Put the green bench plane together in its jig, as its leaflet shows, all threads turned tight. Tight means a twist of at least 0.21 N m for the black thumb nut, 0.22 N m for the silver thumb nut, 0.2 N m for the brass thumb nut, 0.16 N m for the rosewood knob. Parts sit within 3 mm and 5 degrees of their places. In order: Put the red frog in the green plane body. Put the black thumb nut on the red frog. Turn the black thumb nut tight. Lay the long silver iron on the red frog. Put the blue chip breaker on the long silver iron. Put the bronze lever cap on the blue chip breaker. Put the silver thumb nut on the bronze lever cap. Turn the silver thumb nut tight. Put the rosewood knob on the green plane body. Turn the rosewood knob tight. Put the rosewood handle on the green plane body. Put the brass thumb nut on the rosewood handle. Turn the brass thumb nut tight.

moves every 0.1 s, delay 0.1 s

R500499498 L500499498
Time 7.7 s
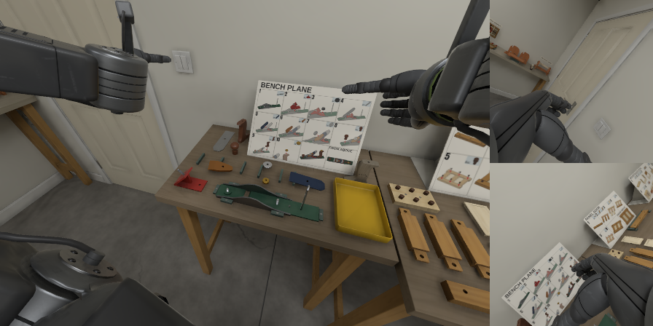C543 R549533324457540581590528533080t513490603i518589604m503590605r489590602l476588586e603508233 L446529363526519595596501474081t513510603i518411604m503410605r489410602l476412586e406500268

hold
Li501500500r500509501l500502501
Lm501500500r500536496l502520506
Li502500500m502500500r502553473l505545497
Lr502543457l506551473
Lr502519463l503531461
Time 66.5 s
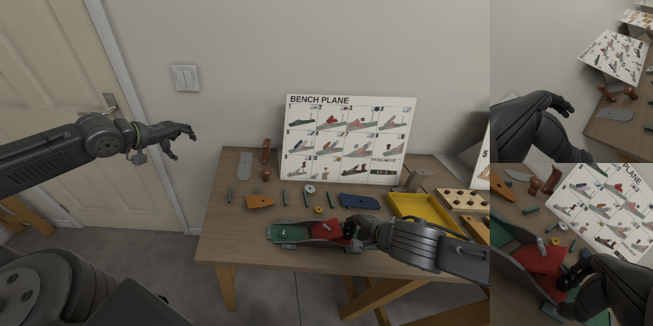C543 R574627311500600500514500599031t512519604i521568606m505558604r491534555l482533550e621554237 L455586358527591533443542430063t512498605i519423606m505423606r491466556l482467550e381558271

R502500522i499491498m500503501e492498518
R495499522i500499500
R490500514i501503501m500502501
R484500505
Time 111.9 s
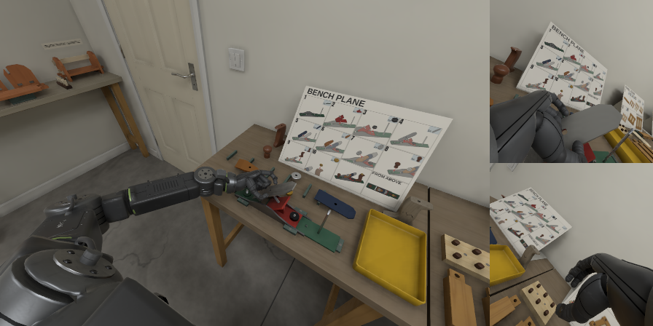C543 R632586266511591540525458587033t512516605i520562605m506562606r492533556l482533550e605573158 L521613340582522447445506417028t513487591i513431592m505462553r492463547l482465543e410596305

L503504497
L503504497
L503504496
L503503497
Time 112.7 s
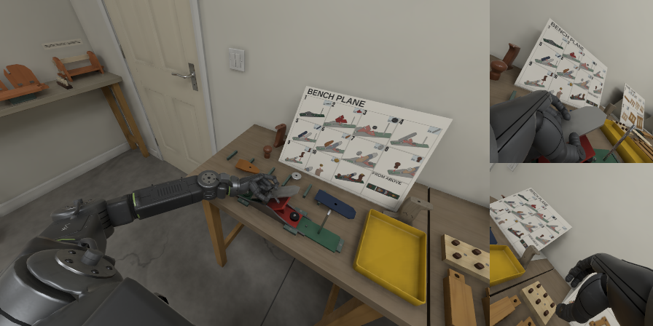C543 R632586267511591540525458587033t512516605i520562605m506562606r492533556l482533550e605573158 L522615340582523448445506417010t514475589i515444589m505462553r492463547l482465543e411598304

Lt501495499i501505500
Lt501495499i501505500
Lt500496499i500505499
Lt500496499i500504499
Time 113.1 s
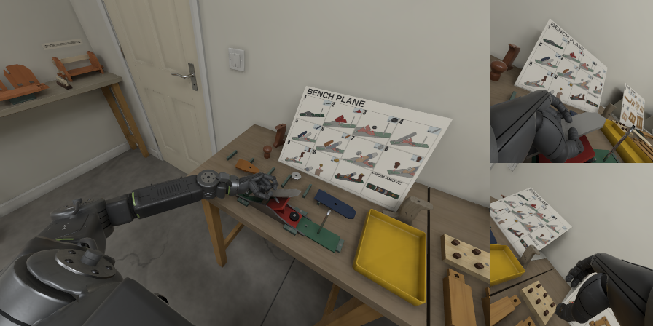C543 R632586267511591540525458587033t512516605i520562605m506562606r492533556l482533550e605573158 L522615340582523448445506417001t515469588i516450589m505462553r492463547l482464543e411598304

Lt500496499i500504499
Lt501496500i501504500
Lt501496500i501504500
Lt500496500i500504500
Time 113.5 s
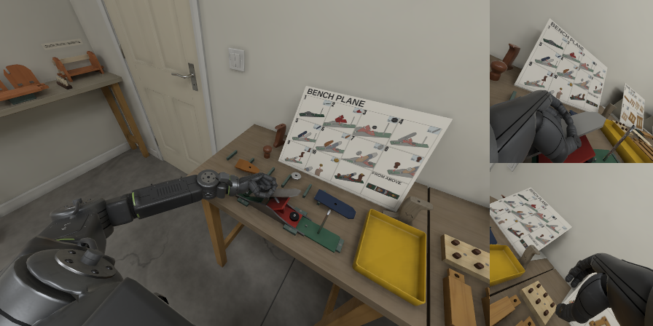C543 R632586267511591540525458587033t512516605i520562605m506562606r492533556l482533550e605573158 L522615340582523448445506417000t515465587i516454589m505462553r492463547l482464543e411598304

Lt500497500i500502500m500500499l500500499
R497493501500499499500t500495500i500505500m500505500 Lt499501501i499499501
R493481504500498496500t500489500i500511500m500511500 Lt500501501i500500501m500500501r500501501l501501501
R483470513498496495500t500487500i500513500m500514500 Lt500500501m500501503r500501502l501501503
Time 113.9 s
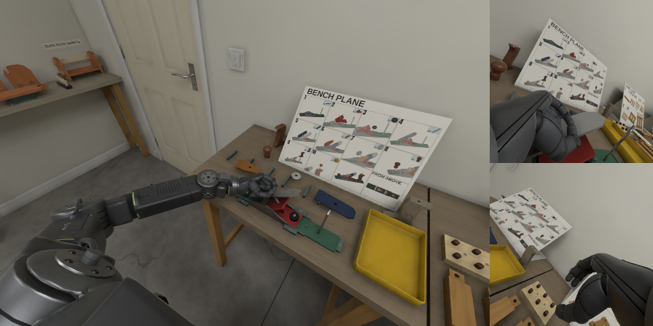C543 R631584267512591540523458588043t512512605i520567605m506567606r492533556l482533550e605573158 L522615340582523447445506417000t515465589i516454590m505462552r492464547l482465542e411598304

R468464526495494497500 Lt501497499i501503499m500501504r500501503
R455466538492492501500 L499500499t501493497i501506497m500500502r500500501
R445473547490492505500 Lt501493496i501507496m500500499l499500500
R441482550489492507500 Lt500497499i500503499m500500498r499499498l500500498
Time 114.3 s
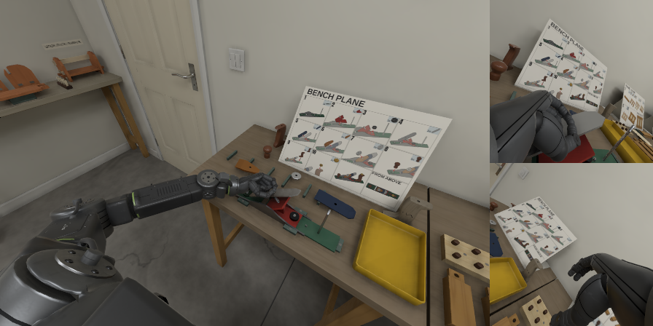C543 R619573278510594534516465592061t512503605i520576605m506577606r492533556l482533550e616562170 L522615340582523448445506417000t515464589i516455591m505463555r492464549l482466544e411598305

R439490551489493508500 Lt500499500i500501500m500500498l500500499
R438495551489494509500e521448574 Lm500500501r500501500l500500501
R438500551488496510500e513448578 Lm500500502r500501502
R438503552487498509500e504449584 Lm500500503l500500502
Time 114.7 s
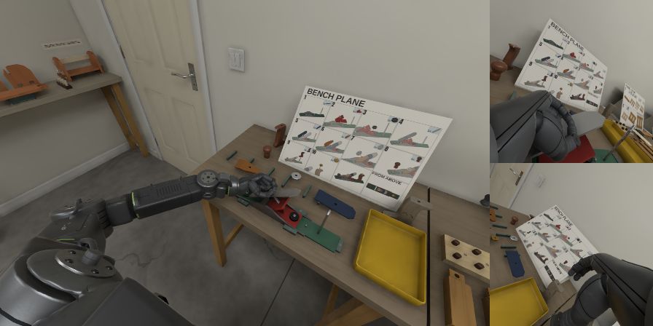C543 R598571294499598521512479597061t512502605i520576605m506577606r492533556l482533550e624545193 L522615340582523448445506417000t515464590i516454591m505463555r492465549l482466544e411597304

R438507551487500509500e495455586 Lr500500502
R438510551487502508500e486461588 Ll500501501
R437513551487505507500e477467589
R437515550487508506500e468474589 Lm500500501l500500501
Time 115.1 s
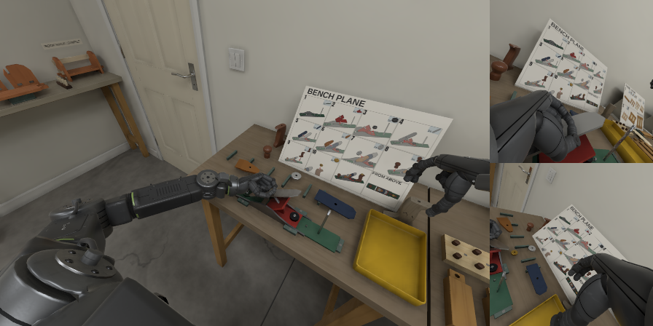C543 R577574311490599504515497599061t512502605i520576605m506577606r492533556l482533550e620531223 L522615339582523448445506417000t515464590i516454591m505463556r492465550l482466545e411597304

R437518549487511504500e459480588
R438521548488514503500e451487584
R439524547489516501500e444494580
R440528545491518499500e438501574
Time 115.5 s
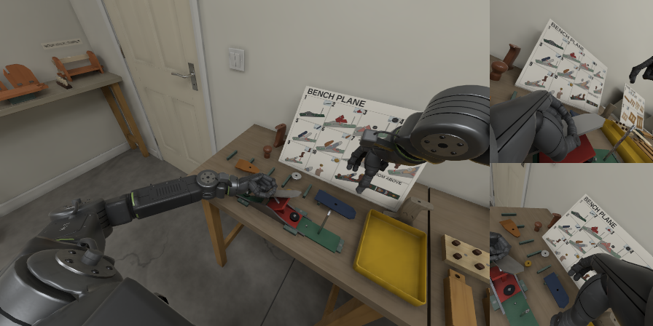C543 R556581327486599490529513595061t512502605i520576605m506577606r492533556l482533550e605525251 L522615339582523448445506417000t515464590i516454591m505463557r492465551l482466546e411597304

R441533542492521497500e431508569
R444538537493522496500e430515560
R452541529494521495500
R463541520495517495500e449531538
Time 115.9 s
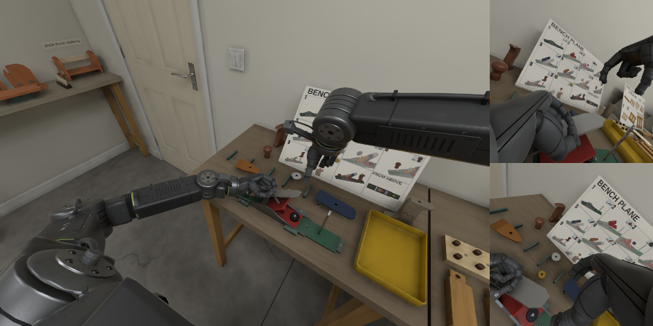C543 R537593339487598483551521583061t512502605i520576605m506577606r492533556l482533550e582529272 L522615339582523448445506417000t515464590i516454591m505463557r492465551l482466546e411597303

R476537510496511496500e468535526
R487529504497505498500e484531516
R495518500e494520508
hold
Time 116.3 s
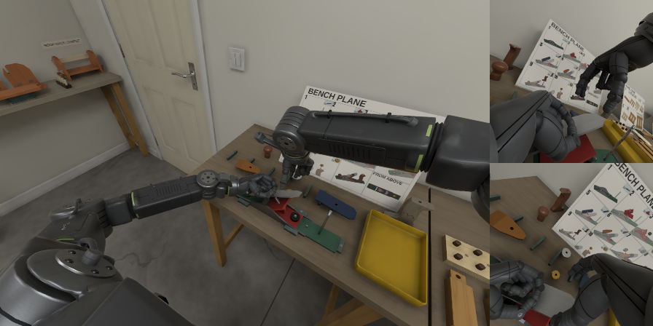C543 R530603342488597480559523577061t512502605i520576605m506577606r492533556l482533550e574538279 L522615339582523448445506417000t515464590i516454591m505463557r492465551l482466546e411597303

hold
hold
hold
hold
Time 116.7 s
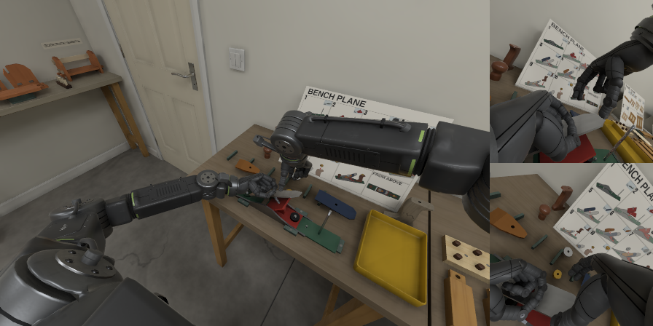C543 R530604342489597480559523577061t512502605i520576605m506577606r492533556l482533550e574539279 L522615339582523448445506417000t515464590i516454591m505463557r492465551l482466546e411597303

hold
R502499498
R503499498
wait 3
R500503498499501503500
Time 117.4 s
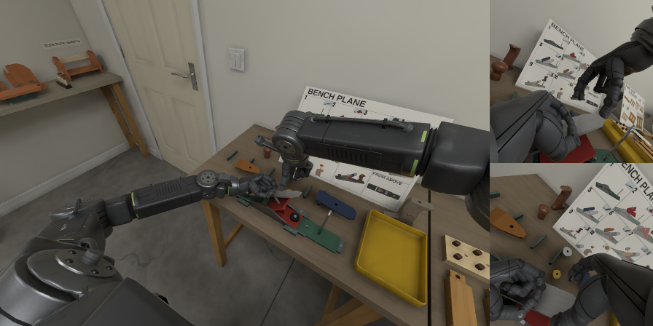C543 R530604342489597480559523577061t512502605i520576605m506577606r492533556l482533550e574539279 L522615339582523448445506417000t515464590i516454591m505463557r492465551l482466546e411597303

R500507497497502506500
R500514495496503508500
R499518494496503508500e505511500
R498519494497502506500e502509501
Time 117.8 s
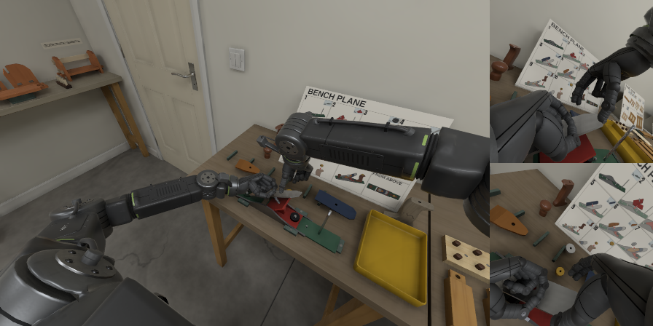C543 R530608341481595477559530575061t512502605i520576605m506577606r492533556l482533550e576542279 L522615339582523448445506417000t515464590i516454591m505463557r492465551l482466546e411597303

R497518494
R497514495
R498511496
R499506497e501510501
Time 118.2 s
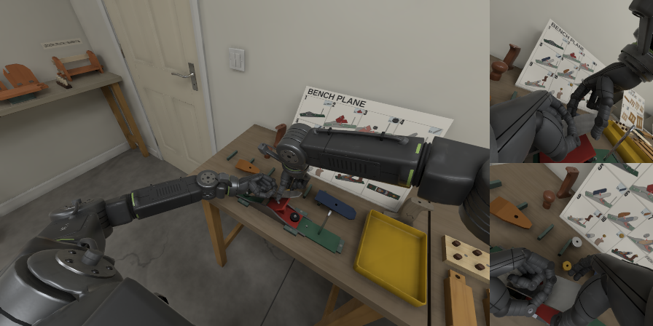C543 R529613340478594475559533574061t512502605i520576605m506577606r492533556l482533550e576544279 L522615339582523448445506417000t515464590i516454591m505463557r492465551l482466546e411597303

Re501509501
hold
hold
hold
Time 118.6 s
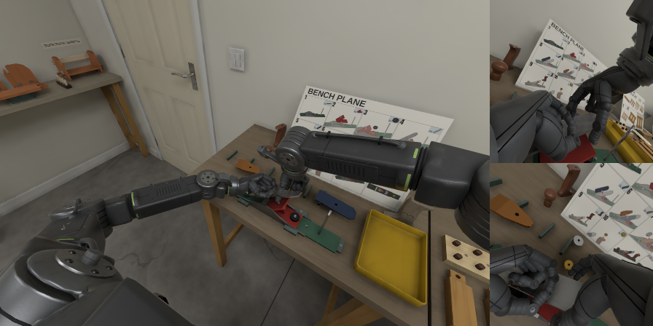C543 R529614339478594475559533574061t512502605i520576605m506577606r492533556l482533550e576546279 L522615339582523448445506417000t515464590i516454591m505463557r492465551l482466546e411597304

Rt500504500i500494500m499495500
hold
Rt500504500i500494500m500495500
Rt500504500i500495500m500495500
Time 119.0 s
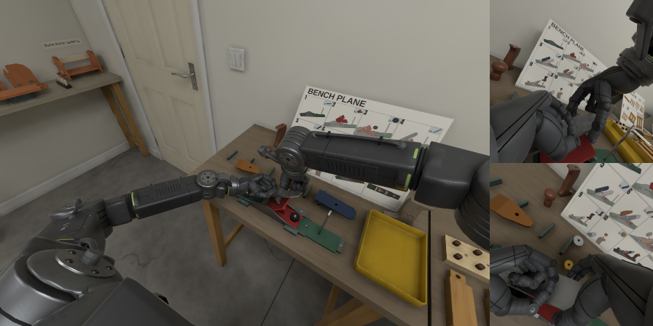C543 R529614339478594475559533574052t512506605i520570605m505572606r492533556l482533550e576546279 L522615339582523448445506417000t515464590i516454591m505463557r492465551l482466546e411597304

Rt500504500i500494500m500495500
Rt500504500i500499500m500495500
Rt500499500i500501500m500495500
Rm500494500
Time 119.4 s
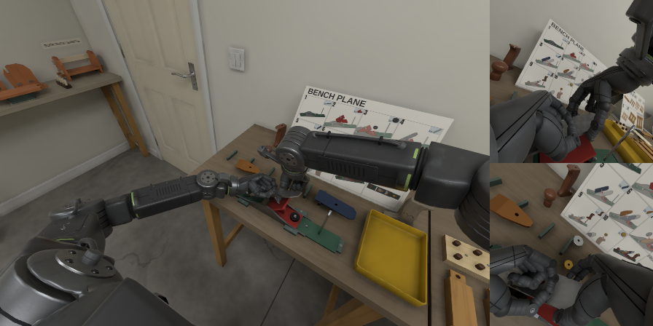C543 R529614339478594475559533574046t512508605i520569605m505566606r492533556l482533550e576546279 L522615339582523448445506417000t515464590i516454591m505463557r492465551l482466546e411597303

Rm500494500
Rm500494500
Rm500494500
Rm500499499
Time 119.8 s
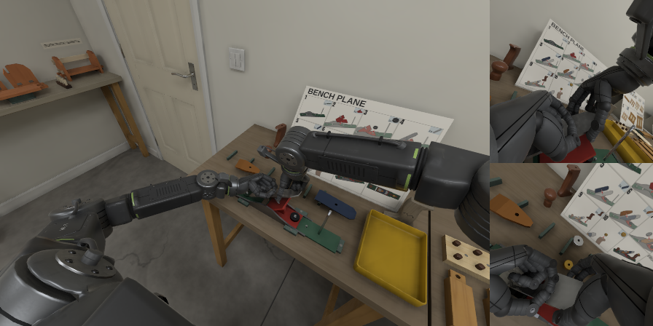C543 R529614339478594475559533574044t512507605i520570605m505560606r492533556l482533550e576546279 L522615339582523448445506417000t515464590i516454591m505463557r492465551l482466546e411597303

Rt501511499i499494500m500495498r500500499l500500499
Rt502522497i499489499m500491496r500500497l500500498
Rt502529494i499485498m500487495l501500498
Rl501500498
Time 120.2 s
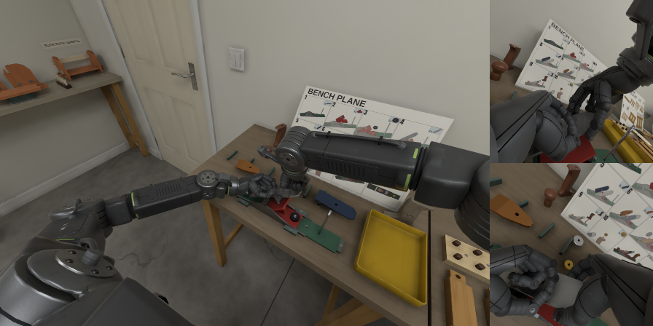C543 R529614339478594475559533574038t513511605i520567605m505556604r492533553l482533548e576546279 L522615339582523448445506417000t515464590i516454591m505463557r492465551l482466546e411597303

Rt502530492i499484497m500488496r500500498l501501498
Rr500500498
Rr500500498l500500498
R500499499501500501500m499490497r500500498l500500498
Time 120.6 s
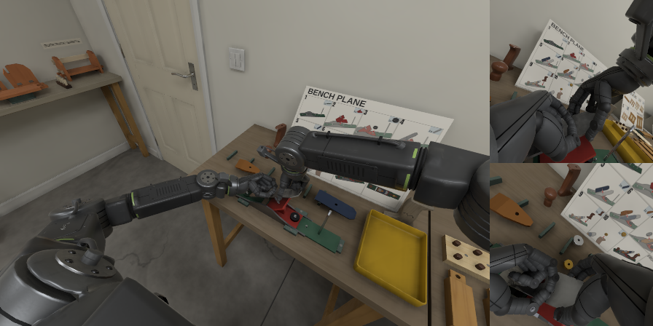C543 R529614339478594475559533574036t512511604i520566605m506554604r492533551l483533546e576546279 L522615339582523448445506417000t515464590i516454591m505463557r492465551l482466546e411597304

hold
Rr500500498l500500498
hold
hold
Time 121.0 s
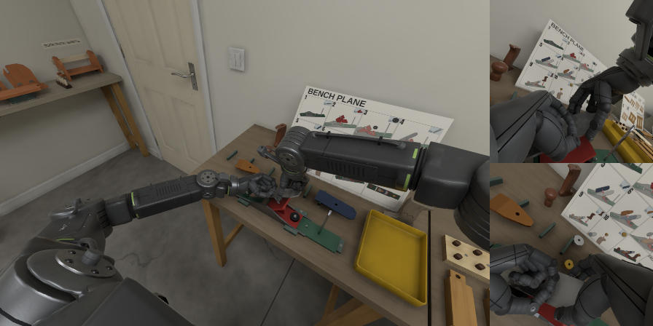C543 R528614339478594475559533574036t512511604i520566605m505554604r492533549l482533544e576546279 L522615339582523448445506417000t515464590i516454591m505463557r492465551l482466546e411597304

L500499499
Rr500501499l500501499 L499499500
L497497502
L495496505
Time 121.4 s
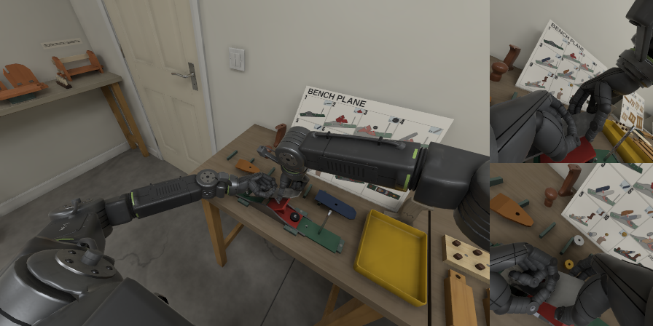C543 R528614339478594475559533574034t512512604i520565605m505553604r492534548l482534543e576546279 L521614340582523447445506417000t515464590i516454591m505463557r492465551l482466546e411597304

L490493509500500501500
L483489515502500503500
Rt503527493r500501500l500501500 L469480525505500509500
L457472535509500514500
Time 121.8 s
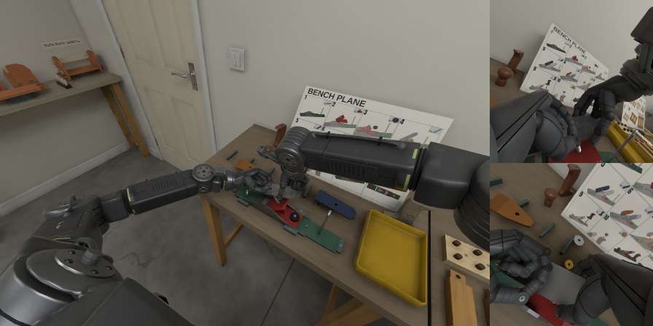C543 R528614339478594475559533574027t512517604i520562604m505551603r492534548l482534543e576546279 L516611345581527448445506417000t515464590i516454591m505463557r492465551l482466546e408593304

L447466541512500520500
Rt502517494i499488498m500488497r500501500 L443463542514500524500
Rt500508498i499490499m500486495 L442462540516500528500
Rt500508497i499490498m499485494 L442463537518500530500
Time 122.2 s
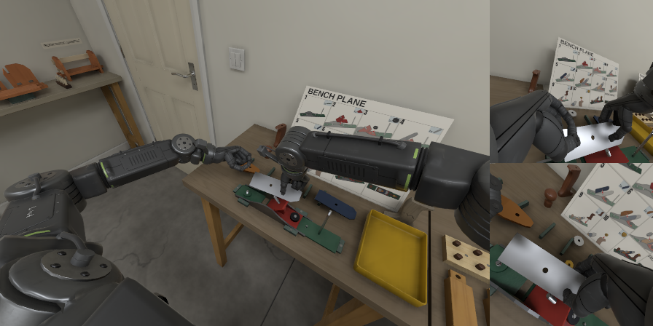C543 R529614340478594475559533574000t515537600i519551603m508547604r492535546l482535543e577546279 L495599360568558455443503418000t515464590i516454591m505463557r492465551l482466546e401575306

Rt500510496i499491498m498484492r500502500 L447467532518500529500
Rm496485492 L453471526516499527500
Ri499493498 L465478518513499522500
Rt501511495 L476484512510500517500
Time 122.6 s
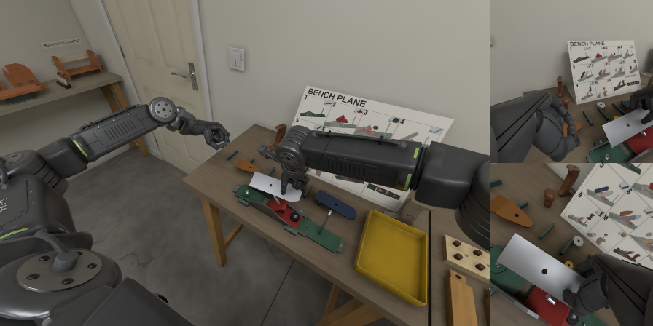C543 R529614340478594475559533574000t514536600i519550603m505546605r492536545l481535543e577546279 L480592369549580466443501418000t515464590i516454591m505463557r492465551l482466546e399566306

Rm499485491 L487491506506500511500
L494495502
hold
hold
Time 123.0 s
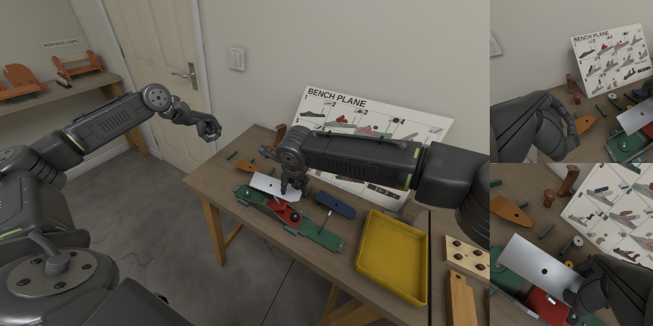C543 R529614340478594475559533574000t514536600i519550603m506546605r492536545l481535543e577546279 L476590371541586471443499418000t515464590i516454591m505463557r492465551l482466546e399565307

hold
Rt501510495m498484490
hold
L502499497
L503499497
hold
L501499497501501500500
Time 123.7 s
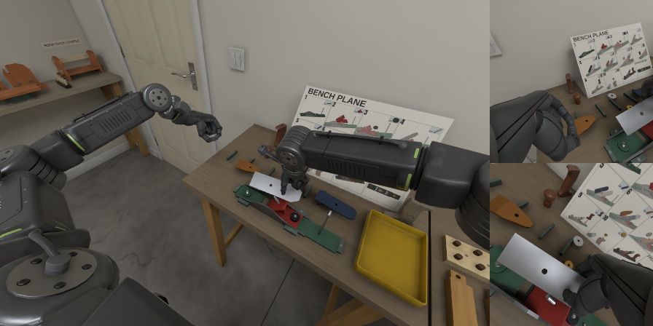C543 R529614340478594475559533574000t514536600i519550603m505545605r492536545l481535543e577546279 L477590371541586471443499418000t515464590i516454591m505463557r492465551l482466546e399565307

hold
Rt501510496i499494499m498483489 L500499498
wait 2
Lt500502503i500498504m500501503
Lt500510510i497485512m500500516r500501501
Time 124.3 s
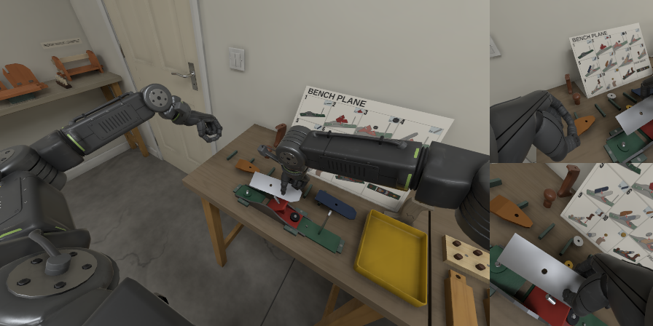C543 R529614340478594475559533574000t514536600i519551604m506545605r492536545l481535543e577546279 L477590370541586471442500418000t515464590i516454591m505463557r492465551l482466546e399565307

Lt499529515i501469514m499481539r500500502l500500501
Lt498540510i504462507m498461542r500500502
Rt501509496m498482488 Lt499534503i505476501m498450528r500500503l500500501
Lt499519499i504488499m502464510r500500502l500500501
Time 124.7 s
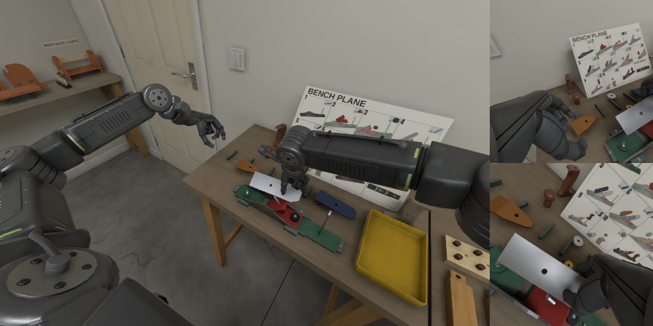C543 R529614340478594475559533574000t514536600i519551604m506545605r492536545l481535543e577546279 L477590370541586471442500418056t513497605i517418606m503438601r492465553l482466547e399565307

Li502495499m502482501l500500501
Lt500503499i501498499m502493499r500501501l500500501
Li500499500m500497500l500500501
Lt500497501i500503501m500501500r500501501l501501502
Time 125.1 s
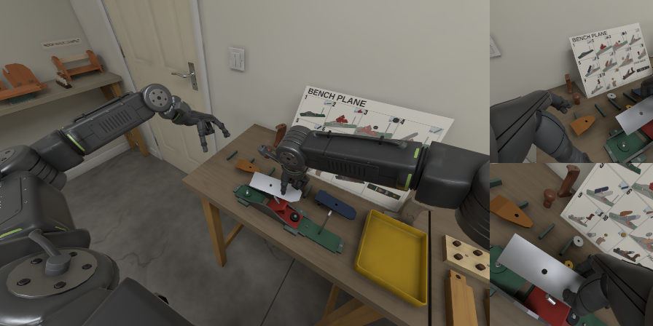C543 R529614340478594475559533574000t514536600i519551604m505545605r492536545l481535543e577546279 L477590370541586471442500418081t513510603i520412604m505411605r492466555l482466548e399565307

L506500496504498500500t500491501i500508501m500508500
R501499498 L513502493511496500500i500513501m500512500
R502498499 L524506488520493500500i500505500m500511500
R503496500 L533509483528491499500t500495500i500504500m500505500
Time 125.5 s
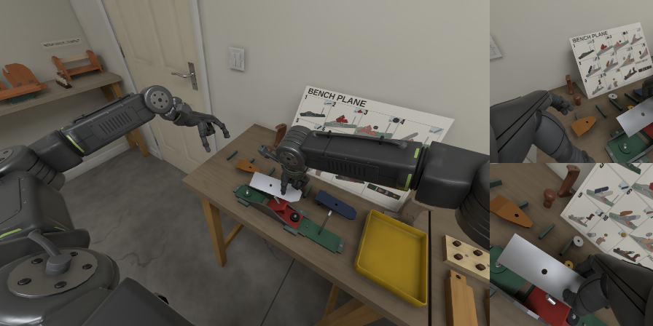C543 R529614340478594475559533574000t514536600i519550604m505545605r492536545l481535543e577546279 L479591370541588478445505417068t513501605i520422606m505420605r492466555l482467550e397564305

R503494502t501509497i500494498m499482487 L540511479532490499500i500501500m500501500
R504490505 L544511477534490498500t500499500i500499500m500501500
R504486509e497504502 L550510474533491498500t500497500i501500500
R505482513t502510495i499497499e496504502 L556509472532491497500t500491500i500503500m500505500r500500499l500500499e527546518
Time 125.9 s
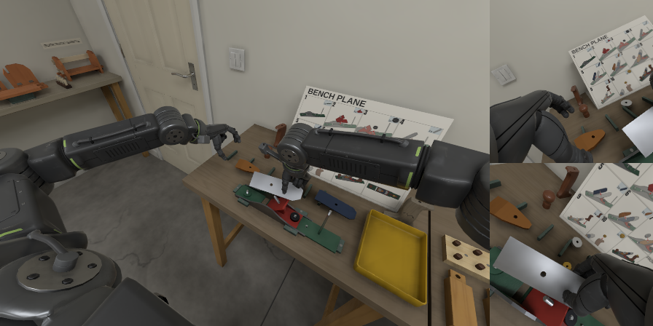C543 R530611342478594475559533574000t513535601i519548603m505545605r492536545l481535543e576546279 L494596365541589519455538419062t513498604i520422606m505424605r492466555l482467550e397567305

R505480514 L557505471526492497500t500499500i500502500m500501500r500499500l500500501
R504479514 L553500472518495497500r500500501
R503482511 L544498475509497498500m500498500r500500501l500500501
R502486508t502510496m499481486 L534498480504499499500
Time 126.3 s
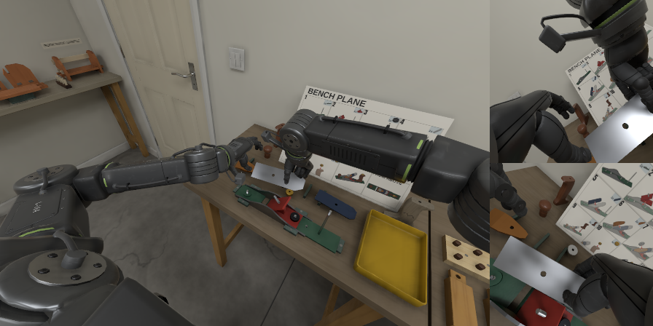C543 R531605347478594475559534574000t514535600i519549603m505545605r492536545l481535543e574546280 L512597356541581542462557428059t513496605i520424606m505425605r492466556l482467551e410584311

R501490505 L523499486
R501494502 L513499492
hold
hold
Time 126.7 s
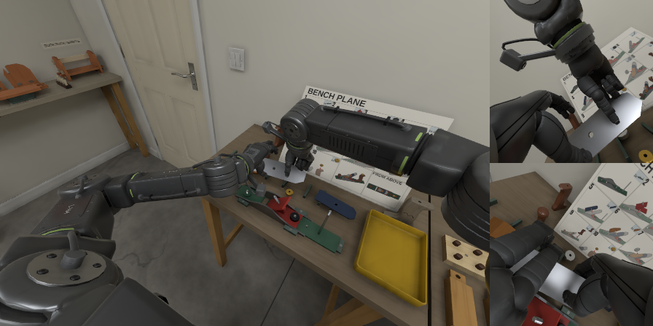C543 R531603348478594475559533574000t513535601i519549604m505545605r492536545l481535543e573545280 L517597353541580543462558428060t513497605i520424606m505424605r492466556l482467551e416589313

hold
L506502496498498502500
L512505494496496504500
L516509495496496504500
